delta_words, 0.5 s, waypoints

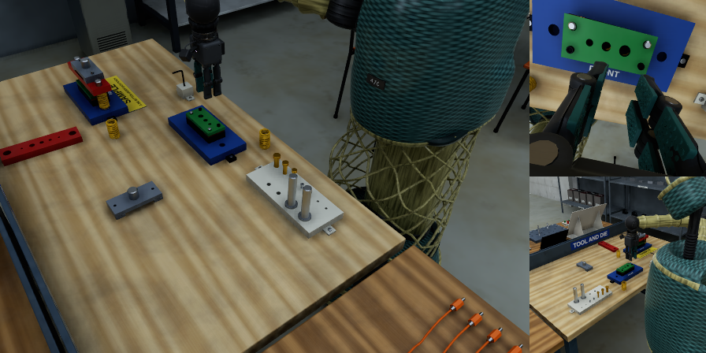R -151 666 1112, -1 100 0, -56 -1 83, 32. Base. Camera 1632, 1 67 74, 100 -1 0

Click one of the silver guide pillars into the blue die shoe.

R right 103 up 5 near 175 cw 1
